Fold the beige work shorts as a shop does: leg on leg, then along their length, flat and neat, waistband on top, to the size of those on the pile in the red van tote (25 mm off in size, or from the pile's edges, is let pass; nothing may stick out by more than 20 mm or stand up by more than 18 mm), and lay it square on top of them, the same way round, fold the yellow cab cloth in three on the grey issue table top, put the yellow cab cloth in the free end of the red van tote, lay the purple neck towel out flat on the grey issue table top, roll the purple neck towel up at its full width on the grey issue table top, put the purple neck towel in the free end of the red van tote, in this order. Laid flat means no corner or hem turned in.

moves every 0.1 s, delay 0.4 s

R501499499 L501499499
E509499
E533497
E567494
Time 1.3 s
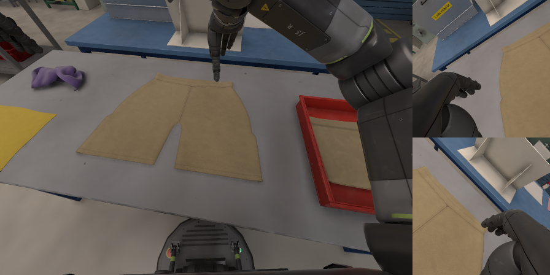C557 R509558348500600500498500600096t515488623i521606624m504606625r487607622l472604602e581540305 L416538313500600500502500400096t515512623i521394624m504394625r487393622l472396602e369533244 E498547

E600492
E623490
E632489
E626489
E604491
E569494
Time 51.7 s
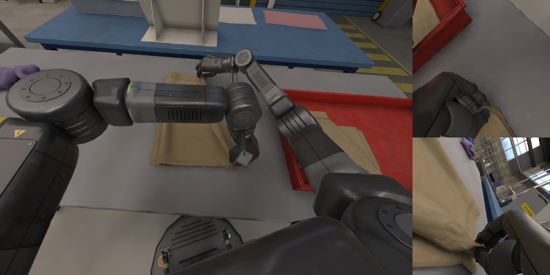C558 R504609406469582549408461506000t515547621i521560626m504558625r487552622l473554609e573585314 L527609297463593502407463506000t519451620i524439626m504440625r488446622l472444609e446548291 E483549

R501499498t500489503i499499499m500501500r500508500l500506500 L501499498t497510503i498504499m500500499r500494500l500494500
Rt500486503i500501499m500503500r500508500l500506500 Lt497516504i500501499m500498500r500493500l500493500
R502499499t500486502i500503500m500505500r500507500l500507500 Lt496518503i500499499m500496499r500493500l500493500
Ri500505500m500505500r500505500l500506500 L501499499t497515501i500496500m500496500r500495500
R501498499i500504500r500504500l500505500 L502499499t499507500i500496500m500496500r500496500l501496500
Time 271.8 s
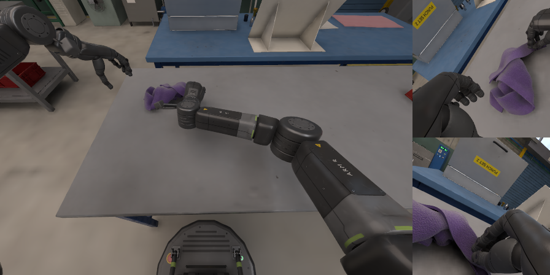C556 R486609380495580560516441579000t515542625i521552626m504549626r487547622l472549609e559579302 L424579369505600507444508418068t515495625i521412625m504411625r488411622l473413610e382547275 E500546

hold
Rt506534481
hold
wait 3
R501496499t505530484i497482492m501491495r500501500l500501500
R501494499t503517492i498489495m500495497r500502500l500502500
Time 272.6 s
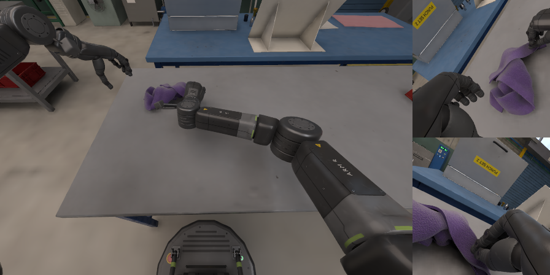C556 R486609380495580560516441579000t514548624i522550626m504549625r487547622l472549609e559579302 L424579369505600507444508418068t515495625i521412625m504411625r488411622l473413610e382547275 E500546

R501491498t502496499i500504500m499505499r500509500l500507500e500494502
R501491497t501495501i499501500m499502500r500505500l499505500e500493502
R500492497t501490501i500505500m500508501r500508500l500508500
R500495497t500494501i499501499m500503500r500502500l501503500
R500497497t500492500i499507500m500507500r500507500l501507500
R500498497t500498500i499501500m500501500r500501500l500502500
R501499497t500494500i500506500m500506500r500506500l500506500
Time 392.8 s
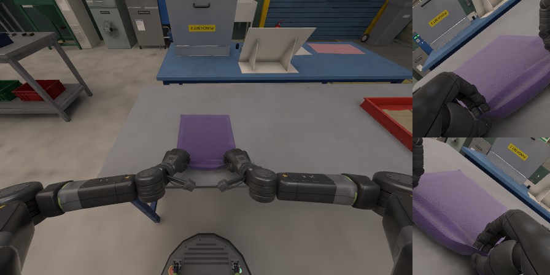C550 R524635327485594530481468593003t515539623i520557625m504558625r487553622l472555610e614589278 L481635327516594529481532407004t516462623i520443625m504444625r487448622l472446609e390594275 E500546

Rt501508497 L499500500i500504499
Lt500494498m500503499
Rt501507498i500495499 Lr500501500
Lt500495499
Rt501508497 Lt501492497i500505498
Rt501509497i500494498m501497499l500499500 Lt501491497m501504499l500501500
hold
Lt500491497
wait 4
R501497502497500500500t500512496i499494498m500497499 L500498502497500500500t500489496i500507498
R501494504494500500500i499493498 L500496504494500500500t501488496m500504498
R501491507490500500500m500496499e500483511 L499492507490500500500
R501490508487500500500t501512496r500499500 L499490508488500500500
R501489509486500500500l501499500 L498489509486500500500r500501500
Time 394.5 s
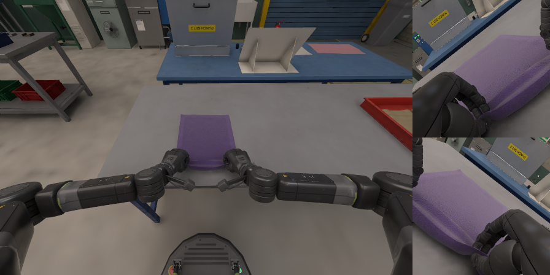C550 R524635328485595529481469593003t516539624i521556625m504557625r487553622l472554610e614588278 L481635328516595528481531407003t516462624i521443625m504445625r487449622l472448609e390594275 E500546

R501490509486500500500t501513495i500493497r500499500 L499490508486500500500e503482516
R501492508486500500500m500496498 L499492508486500500500
R501494508486500500500 L500494508486500500500t500488496
R500496507485500500500 L499497507485500500500
R500497507485500500500 L499497507486500500500
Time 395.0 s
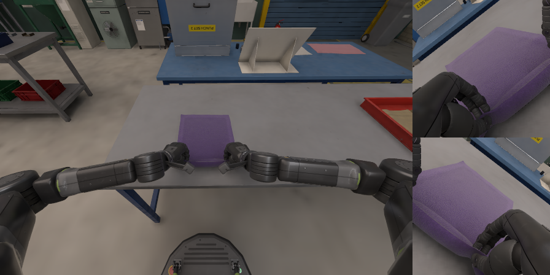C550 R524631330485598509481488597003t515538624i521556625m504556625r487552622l473553610e614580283 L480631331516598509481512403002t516462624i521444625m504446625r487449622l472448609e391588281 E500546

R500498506486500500500 L499498506486500500500i499507498m500504499
R501498506486500500500 L500498506486500500500
R501498505486500499500 L500498505486500500500l500501500
R501498505486500500500m500497499 L499498505486500501500t500487495i499508497m500504498r500501500
R500499505486500500500e490493510 L499498506486500501500
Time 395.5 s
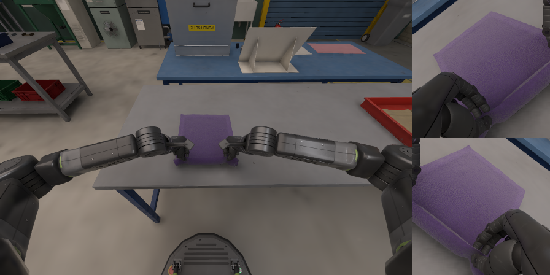C550 R524629333484598485481512598002t516538624i521556625m504556625r487551622l473553610e611575288 L480629333516598486481489403002t516462624i521444625m504446625r487450622l472448609e394582287 E500546

R501499506486500500500 L499499506486500500500
R501499506486500499500 L500499506486500500500
R501500506486500500500 L499500506486500500500t501487496
R500499507486500500500 L500500506486500500500
R501499507486500500500 L499500507486500500500
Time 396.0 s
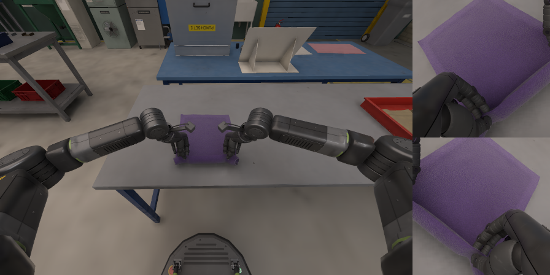C550 R524629335484591463481534592002t516538624i521556625m504556625r487551622l473553610e607572293 L480629336515592463481466408002t516462624i521444625m504447625r487451622l472449609e399580292 E500546

R501500507486500499500 L499500507486500500500
R501501508486500500500 L499500508486500500500l500501500
R500502509487500500500 L500501509487500500500
R500503511488500500500 L500503511488500500500
R500505513488500499500 L499505513489500501500m500504499
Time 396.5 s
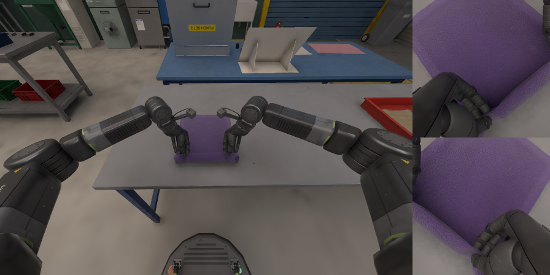C550 R525629338484580442481555581002t516538624i521556625m504556624r487551622l473553610e600572297 L480629338515580442481445419001t516462624i520444625m504447625r487451622l472449609e406580297 E500546

R501506514489500500500 L499506514489500501500
R501506512491500500500 L499505512491500500500r500501500
R501504508493500500500 L500504508493500500500t501486495i500508497
R500501504 L500502504
hold
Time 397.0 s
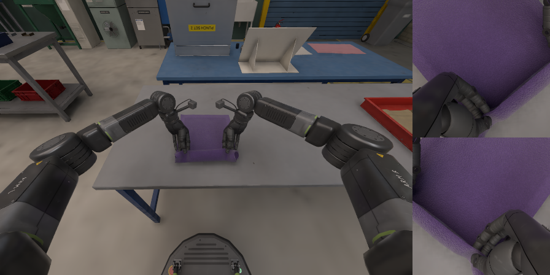C550 R524630343484566426481571568002t516538624i521556625m504556624r487551622l473553610e589574303 L480630343515566427481429432001t516462624i520444625m504448625r487451622l472450609e416580302 E500546

R501499499
L499499499500500500500
hold
hold
hold
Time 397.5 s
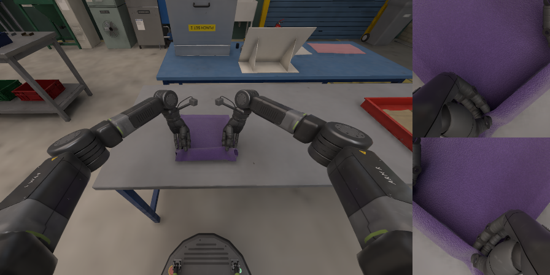C550 R525631345484561422481575563002t516538624i521555625m504555624r487551622l473553610e584575304 L480632346515561423481425437001t516462624i521444625m504448625r487452622l472450609e421580304 E500546

R500500501499500500500 L500500500499500500500
R500501502498500500500 L500501502
R500502505497500500500 L500502505497500500500
R500503506496499500500 L500503507496500500500
R500504507 L500504507496500500500
R500505506497500500500 L500505506
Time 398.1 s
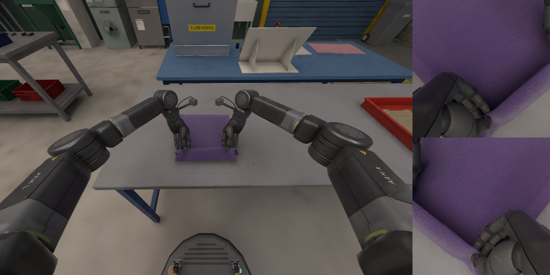C550 R525632346484561422481576563002t516538624i521556625m504555624r487551622l473553610e583575305 L480632346515560422481424438001t516462624i521444625m504448625r487452622l472450609e423580304 E500546

R500504505 L500504505499500500500
R500503503 L500503503499500500500
Rt501514495
hold
hold
